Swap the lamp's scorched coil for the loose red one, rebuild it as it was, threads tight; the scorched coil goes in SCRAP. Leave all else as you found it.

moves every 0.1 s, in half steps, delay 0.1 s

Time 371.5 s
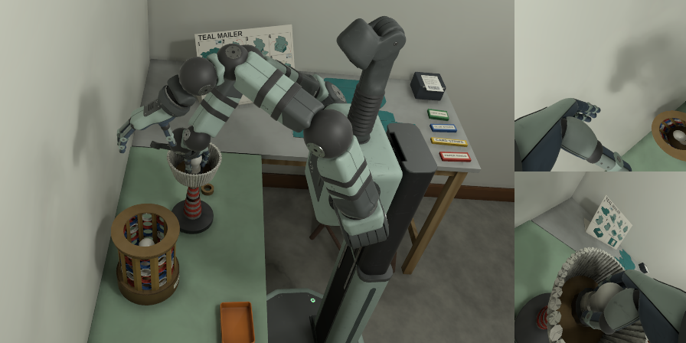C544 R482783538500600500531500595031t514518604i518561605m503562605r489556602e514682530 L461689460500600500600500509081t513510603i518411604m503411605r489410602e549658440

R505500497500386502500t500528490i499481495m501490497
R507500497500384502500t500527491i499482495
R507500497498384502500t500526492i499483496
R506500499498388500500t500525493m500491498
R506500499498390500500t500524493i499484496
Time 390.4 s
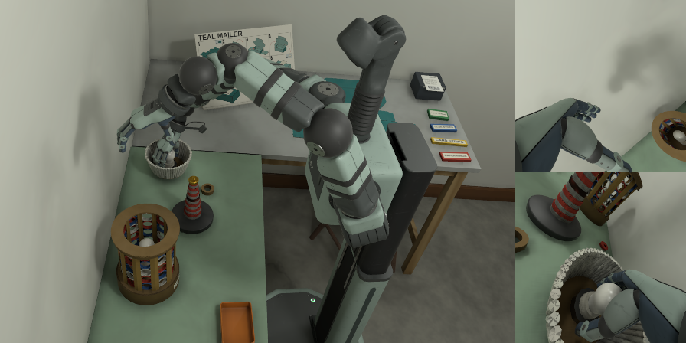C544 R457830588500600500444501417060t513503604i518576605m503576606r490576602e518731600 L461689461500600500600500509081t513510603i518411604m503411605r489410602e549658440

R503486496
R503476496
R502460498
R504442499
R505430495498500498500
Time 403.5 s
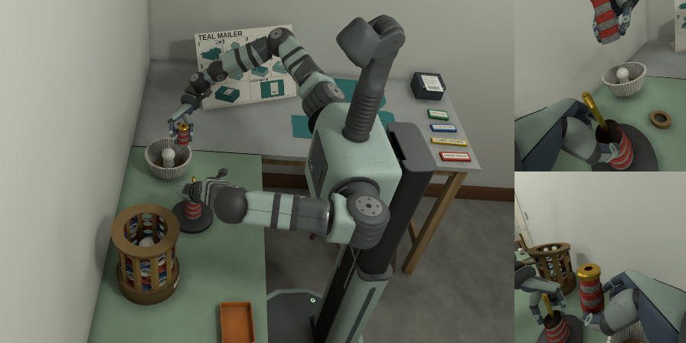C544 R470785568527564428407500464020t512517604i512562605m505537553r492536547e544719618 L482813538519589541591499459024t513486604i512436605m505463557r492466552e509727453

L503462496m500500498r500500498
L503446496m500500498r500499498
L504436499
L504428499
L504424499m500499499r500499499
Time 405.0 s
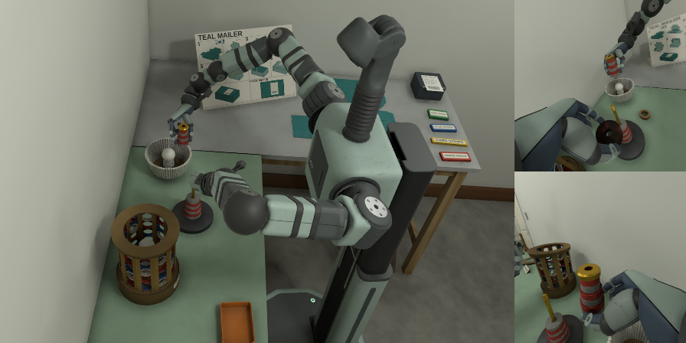C544 R470785568527564428407500464020t512517604i512562605m505537553r492536547e544719618 L495782515525589538583500445025t513488604i513437605m505462553r492464547e515702423

L536544399500516498500e535534405
L532552398500514498500e537540415
L530554398500514500500e542538422
L530556398500514500500
L530554398500512500500
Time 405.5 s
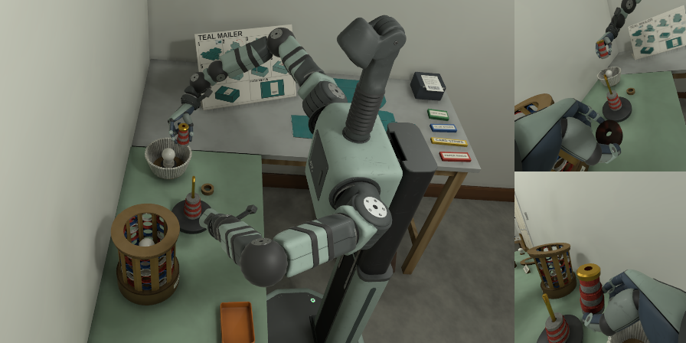C544 R470785568527564428407500464020t512517604i512562605m505537553r492536547e544719618 L504793489530589534575500434025t513488604i513437605m505462553r492464547e525710400

L530554400500512500500
L528554397500514500500
L526552395500514500500
L526550395500514500500e545524465
L526550397498514500500
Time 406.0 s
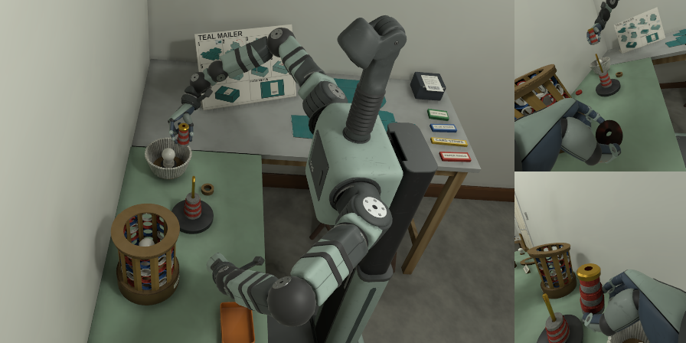C544 R471785568527564428407500465020t512517604i512562605m505537553r492536547e544719618 L511808462534589531567500426025t513488604i513437605m505462553r492464547e538716385

L524546409498512500500
L520538422500510500500
L514526444500508500500
L508514465
L505506485t502488499i501511498
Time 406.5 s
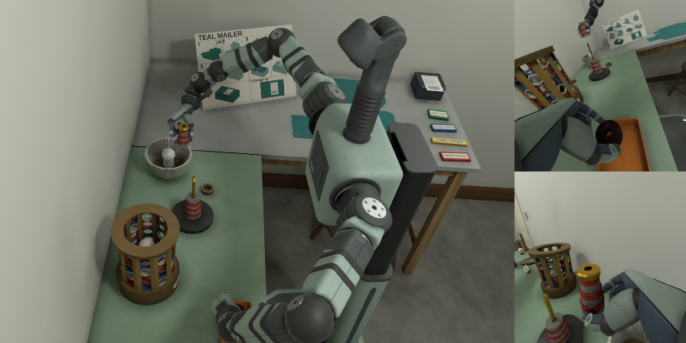C544 R471785568527564428407500465020t512517604i512562605m505537553r492536547e544720618 L516819439537589527559500419025t513488604i513437605m505462553r492464547e546720380

hold
hold
hold
hold
hold
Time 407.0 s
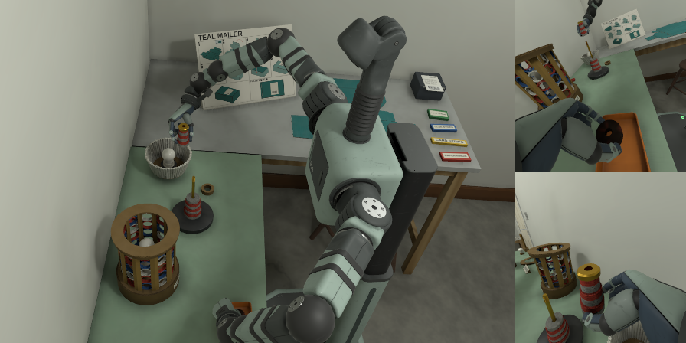C544 R470785568527564428407500464020t512517604i512562605m505537553r492536547e544720618 L517820437537589526559500419025t514487605i513437605m505462553r492464547e546721379

L500500502
hold
hold
hold
L506504501
L511510506
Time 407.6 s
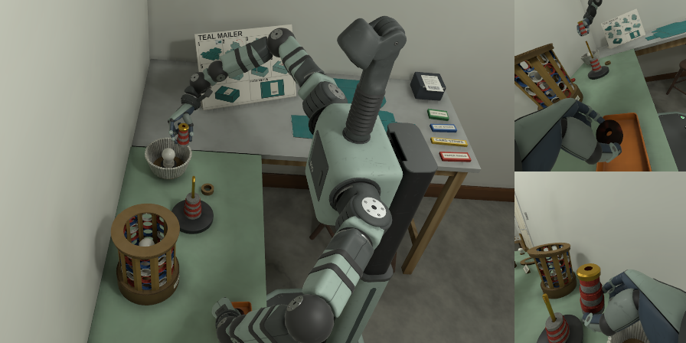C544 R470785568527564428407500464020t512517604i512562605m505537553r492536547e544720618 L516820438537589526558500419025t514487605i513437605m505462553r492464547e546721380

L516520513
L519528518
L519538518
L516544515
L510546510
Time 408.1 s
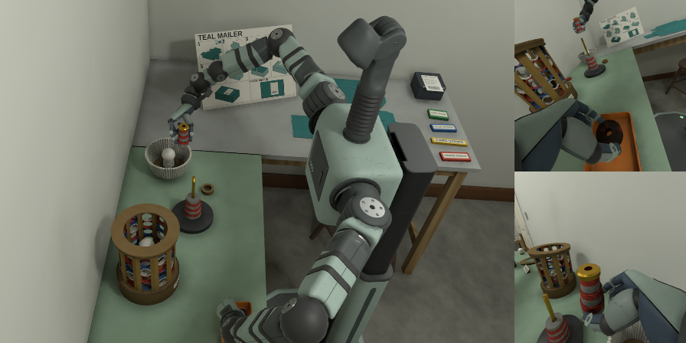C544 R470785568527564428407500465020t512517604i512562605m505537553r492536547e544720618 L520825441537589526559500419025t514487605i513437605m505462553r492464547e543725381

L508542503
L504534499
L502526498t500491499i500509499
L502516500t500497500i500503500
L502508500t500501500i501500500
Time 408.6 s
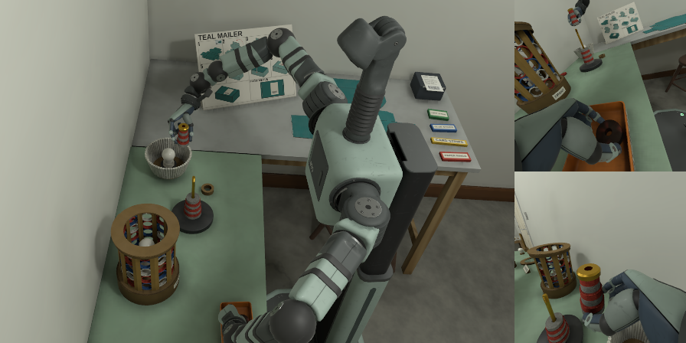C544 R470785568527564428407500464020t512517604i512562605m505537553r492536547e544720618 L521836442537589527559500419025t514487605i513437606m505462553r492464547e540733384

Li501500500
Lt500501500i500499500
L502500498t500501500
Lt500503500i500497500
Lt500504500i500494500m500501503r500501502
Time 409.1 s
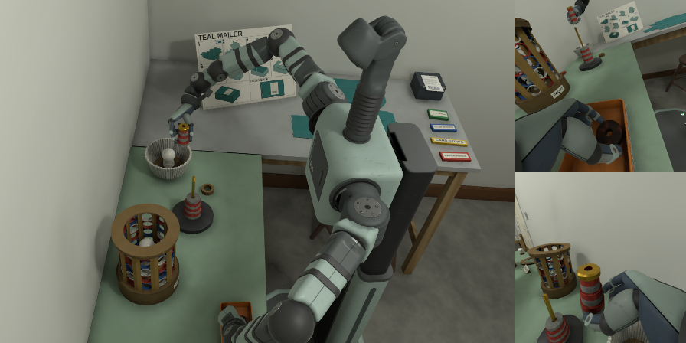C544 R470785568527564428407500464020t512517604i512562605m505537553r492536547e544720618 L521838443537589527559500419028t513490605i513435606m505462553r492464547e539734384

Lt500502500i500495500m500501506r500502505
Lm500501506r500502505
Lt499499500m500500505r500502505
Lm500500504r500501504
L502496500r500500503
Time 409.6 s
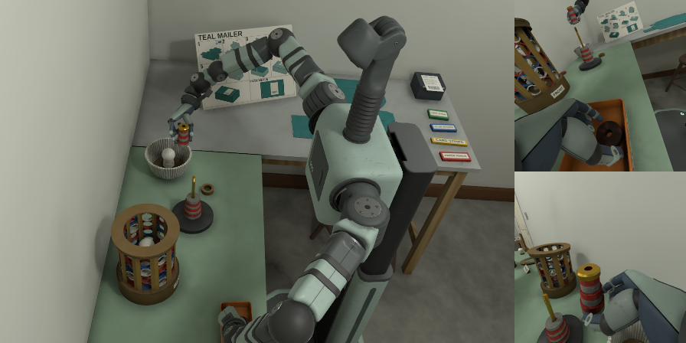C544 R470785568527564428407500465020t512517604i512562605m505537553r492536547e544720618 L521838442537589527559500419033t513492605i513430606m505464559r492466551e539734384

L502492500
L502482498
L502470498e512484490
L500456500
L500444500
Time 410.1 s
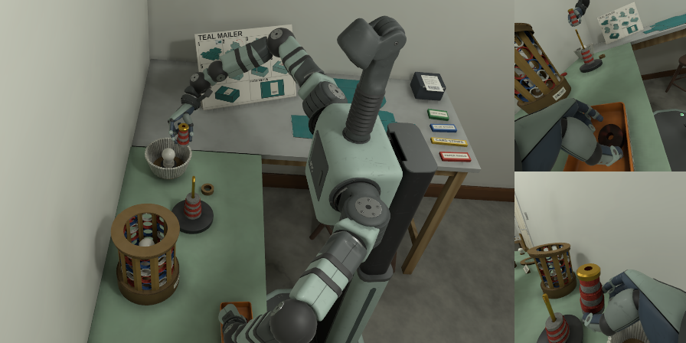C544 R470785568527564428407500464020t512517604i512562605m505537553r492536547e544720618 L521834442537589527559500419032t513492605i513430606m505464562r492466555e541731383

L500442500
L498446500
L498458500
L498472500
L500486500
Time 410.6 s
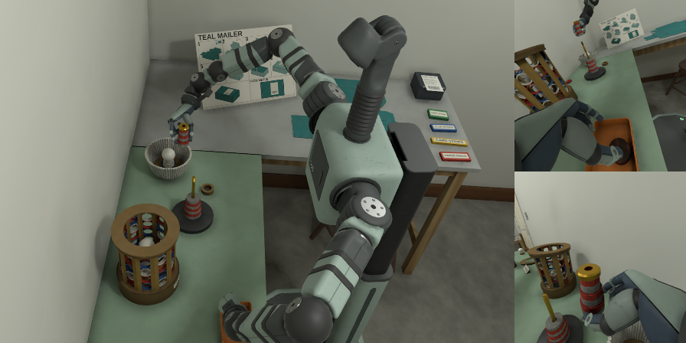C544 R471785568527564428407500464020t512517604i512562605m505537553r492536547e543719618 L520821443537589526559500419032t513492605i513430606m505464562r492466555e545722380

hold
hold
hold
B500498495
B500491481
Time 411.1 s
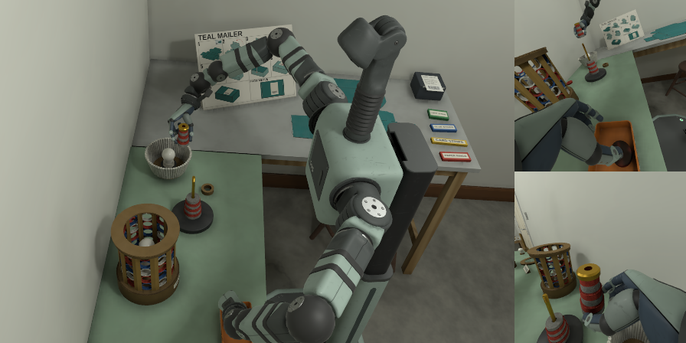C544 R471785568527564428407500465020t512517604i512562605m505537553r492536547e543719618 L520819443537589526559500419032t513492605i513430606m505464562r492466555e546721379

B500482463
B500474448
B500472443
B500474449
B500482463
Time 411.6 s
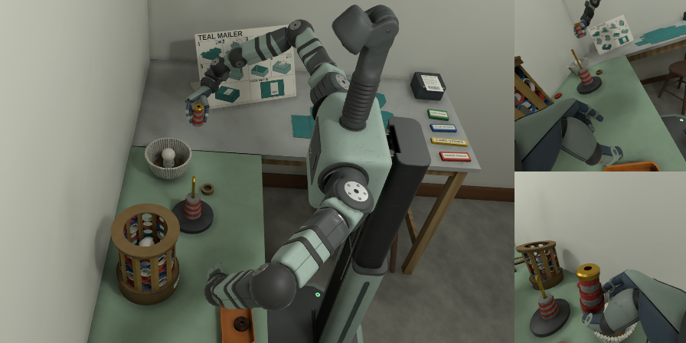C544 R482785599516564425402500480020t512517604i512562605m505537553r492536547e560719633 L511819467541589520545500411032t513492605i513430606m505464562r492466555e529721397

B500491482
hold
hold
hold
hold
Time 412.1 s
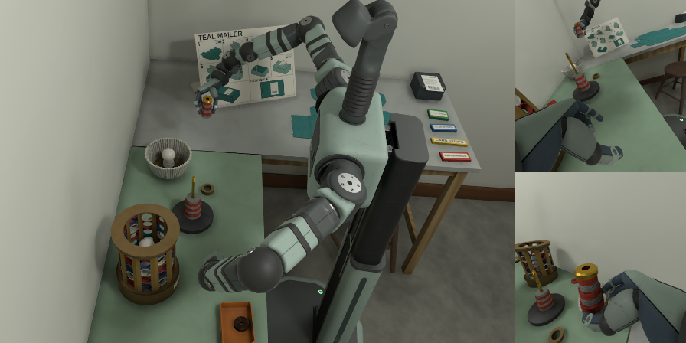C544 R487784605512564424401500484020t512517604i512562605m505537553r492536547e569719640 L510819472542589519541500409032t513492605i513430606m505464562r492466555e522721406

hold
hold
hold
hold
hold
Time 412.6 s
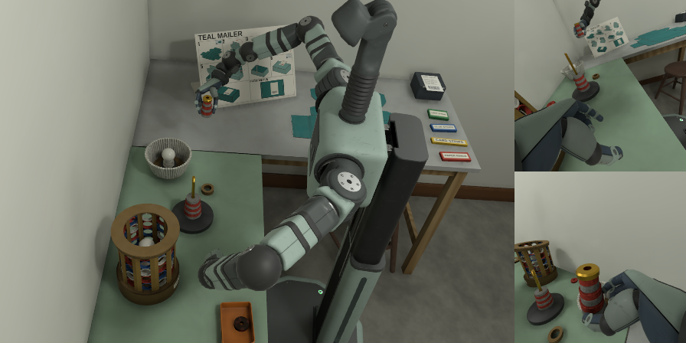C544 R487785607512564424401500484020t512517604i512562605m505537553r492536547e569719640 L510819474542589518541500409032t513492605i513430606m505464562r492466555e522721406

hold
hold
hold
hold
hold
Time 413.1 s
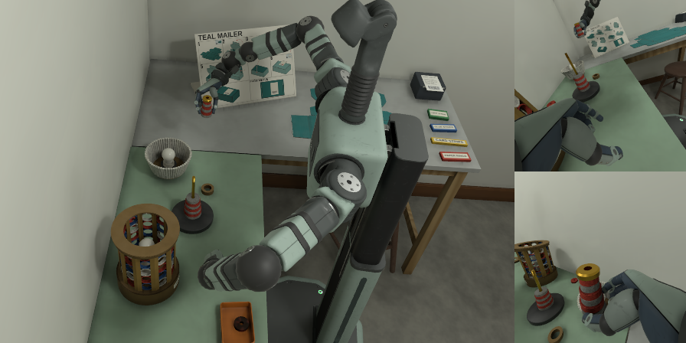C544 R487785607512564424401500484020t512517604i512562605m505537553r492536547e568719640 L510819474542589518541500409032t513492605i513430606m505464562r492466555e522721406

hold
L499492506500494500500t500504500i500496500
L493480515500488500500t500508500i500492500
L482464531500476500500t500508500i500492500
L474450546500466500500
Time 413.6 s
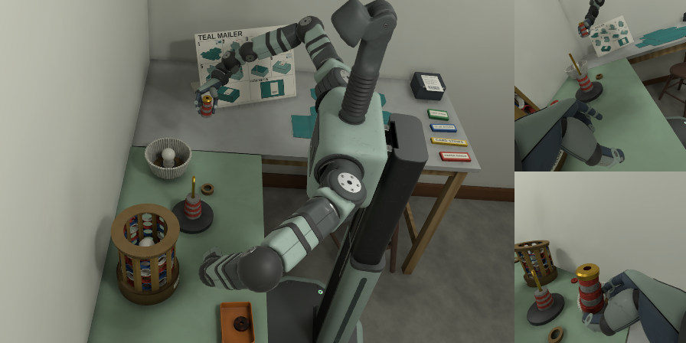C544 R487785607512564424401500484020t512517604i512562605m505537553r492536547e568719640 L509817476541589521546499411040t512497605i513424606m505464562r492466555e523720406

L468436557500456502500
L464426567500448502500
L461420570500446502500
L461420572500446500500
L459420572500444500500
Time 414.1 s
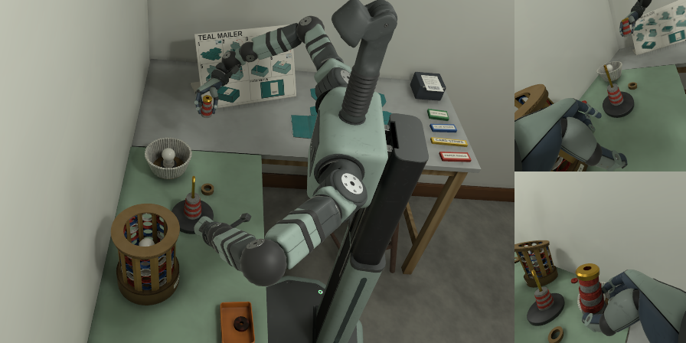C544 R487785607512564424401500484020t512517604i512562605m505537553r492536547e568719640 L499798493528589535579500439045t513500605i513421606m505464562r492466555e524714406

L459424572500444500500
L457430574500448502500e444430598
L450440575500452502500
L442458577502456502500
L435476580502462500500
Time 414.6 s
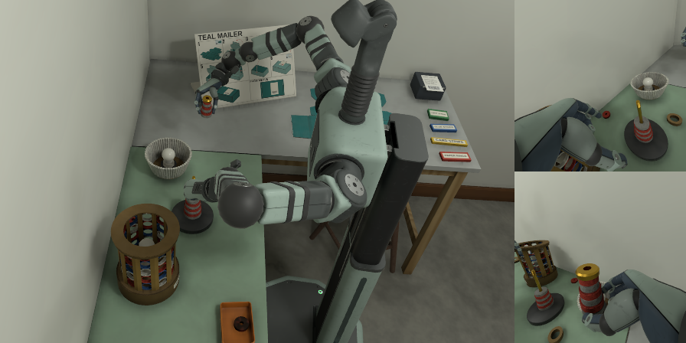C544 R487785607512564424401500484020t512517604i512562605m505537553r492536547e568719640 L486781513509589544598500480045t513500605i513421606m505464562r492466555e511697427

L429492581500466500500
L428504575500470500500
L431522559502474500500
L432540539502476502500
L437562511500476502500
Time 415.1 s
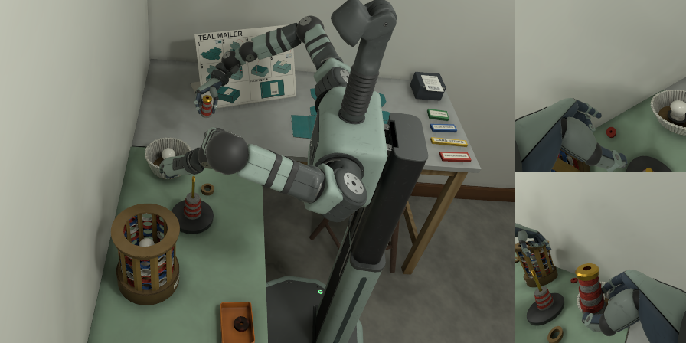C544 R487785607512564424401500484020t512517604i512562605m505537553r492536547e569719640 L467782533497589545600499508045t513500605i513421606m505464562r492466555e503694459

L443578492500478500500
L447590479500480500500
L446594472500480502500
L448596471500480502500
L448594471500480502500
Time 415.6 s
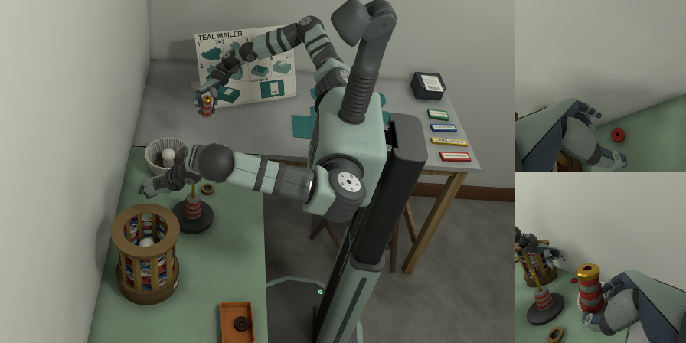C544 R487785607512564424401500484020t512517604i512562605m505537553r492536547e569719640 L452802531489589544597499525045t513500605i513421606m505464562r492466555e498711469

L453584476500482500500
L461570479502486500500
L474548483502490502500
L486530487500494502500
L495512493
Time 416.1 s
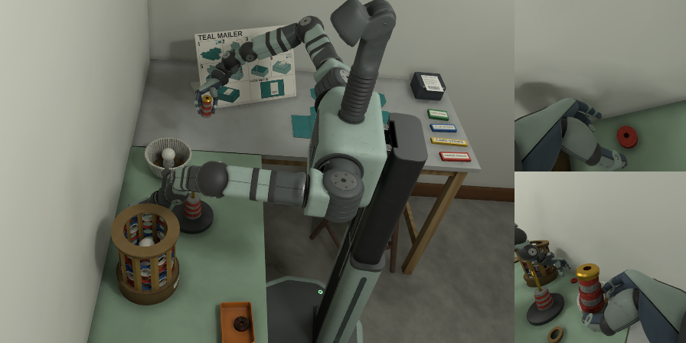C544 R487785607512564424401500484020t512517604i512562605m505537553r492536547e569719640 L440824525482589542592500540045t513500605i513421606m505464562r492466555e498730474

L501502496500498500500
hold
L502498498
hold
hold
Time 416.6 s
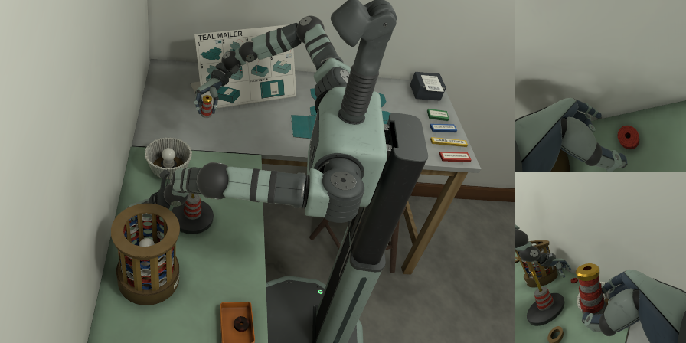C544 R487785607512564424401500484020t512517604i512562605m505537553r492536547e569719640 L439825524482589541591500541045t513500605i513421606m505464562r492466555e499732475

hold
hold
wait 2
L501496496
hold
hold
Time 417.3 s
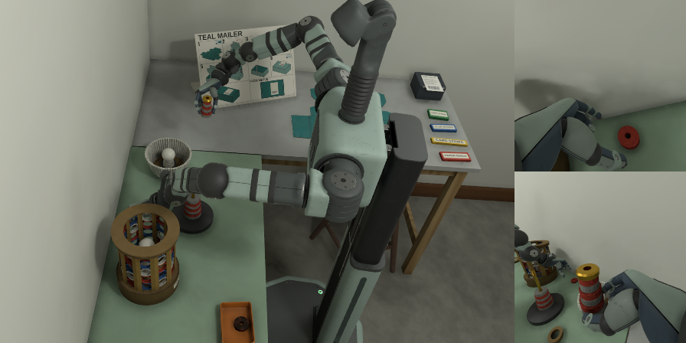C544 R487785607512564424401500484020t512517604i512562605m505537553r492536547e569719640 L439825524482589541591500541045t513500605i513421606m505464562r492466555e499732475

hold
L502504500t500498500i500501500
L499510506t500496500i500503500
L496518511
L491526517t500497500i500503500
Rt501512498i502485497 L490534521t500497500i500503500
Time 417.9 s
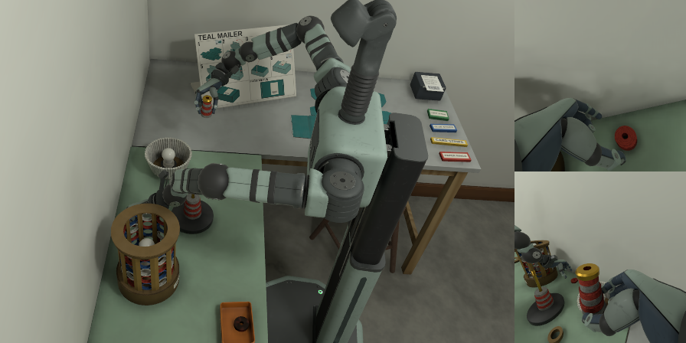C544 R487785607512564424401500484020t512517604i512562605m505537553r492536547e569719640 L438828526482589541591500541041t513497605i513424606m505464562r492466555e499734477

L488538520
L493536515t500500499i500499500
L496530511t500495500i500504500m500500499r500500499
Rt502514498i502487497 L499522506t500499500i500501500m500500501r500500501
L500516502t500497500i500501500m500499500r500500501
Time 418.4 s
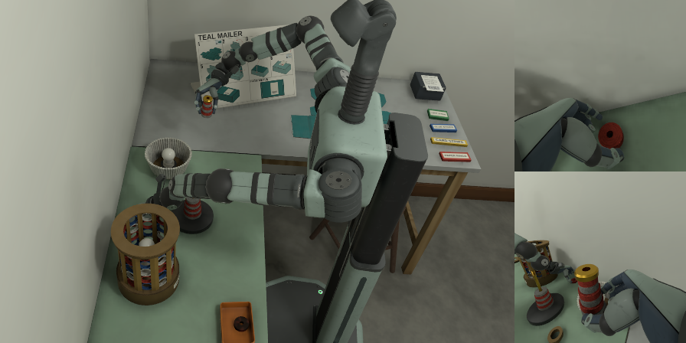C544 R487785607512564424401500484021t512516604i512561605m505537553r492536547e569719640 L435837531482589541591500541035t513493604i513427606m505464562r492466555e504746484

L502510500t500493500i500506500m500500498r500500499
L502506498t500498500i500501499m499500500r500501500
Lt500497500i500503499m500500501r500500501
Lt500497500i500504500r500500501
hold
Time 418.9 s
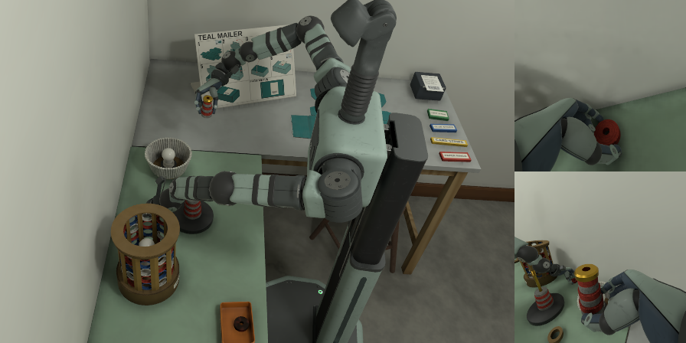C544 R487785607512564424401500484021t512516605i513561605m505537553r492536547e569719640 L435839531482589541591500541029t513489604i513431605m505463562r492466556e506750486

Lt500496500i500505500
Lt500500499i500501500
L503498496t500495499i500505499m500500499r500500499
L503496496t501491499i501509499m500500497r500500497
L503490496t501488499i501511499
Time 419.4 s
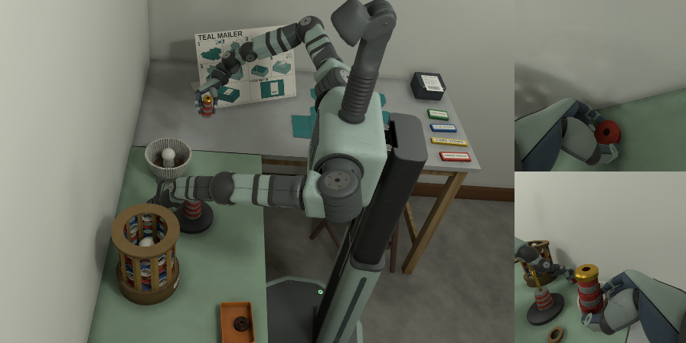C544 R487785607512564424401500484021t512516605i513561605m505537553r492536547e569719640 L435839531482589541591500541025t513487604i513435605m505463562r492466555e506750486

L503482496m500500497r500500497
L503468496t501488498i501512498m500500497
L505452497r500500498
L511432498m500500497r500500498
L521420498r500500498
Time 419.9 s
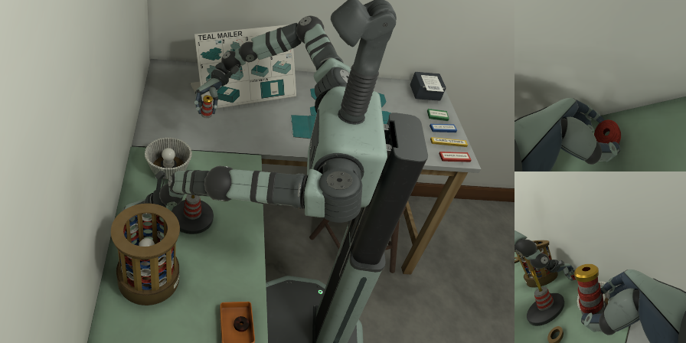C544 R487785607512564424401500484021t512516605i513561605m505537553r492536547e569719640 L436832531482589541591500541024t513486604i513435605m505463557r492466551e503743484

L531406497e478418464
L541396499m500500498r500499498
L547390498
L553386499
L553386499m500499498r500499499
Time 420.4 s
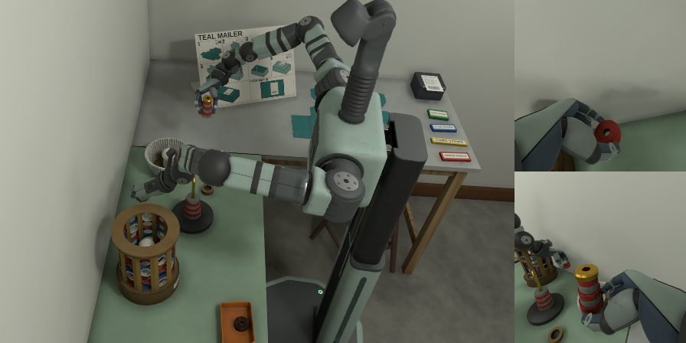C544 R487785607512564424401500484021t512516605i513561605m505537553r492536547e569719640 L445806531482589541591500541024t513486604i513435605m505463554r492465548e498721475

L551386499
L545388500
L536390500
L524400504
L513416508
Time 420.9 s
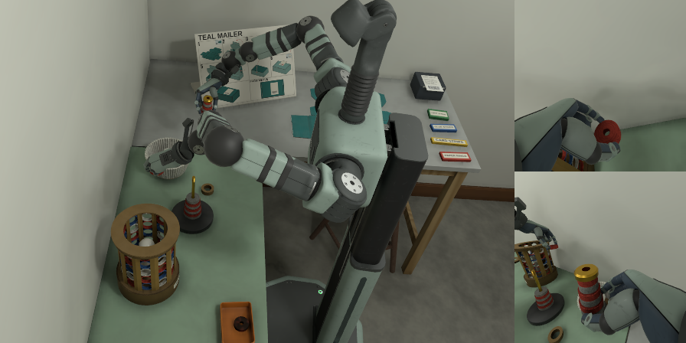C544 R487785607512564424401500484021t512516605i513561605m505537553r492536547e569719640 L456776532482589541591500540024t513486604i513435605m505462553r492464548e502699470

L504440513502500500500
L500464512
L499484506
L500494500
hold
